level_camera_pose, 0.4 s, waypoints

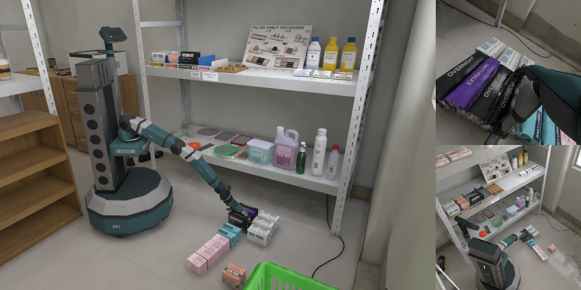R 116 1155 1510, 6 97 24, 81 9 -58, 96, tips 15 -36 106, 21 130 107, 4 130 108. Base. Camera 1253, 0 40 92, 100 1 0
R529789628506597524581509442096t500500500i500500500m500500500 B500500500

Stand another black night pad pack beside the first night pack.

R522792632507597525581509442096t501500500m500501501
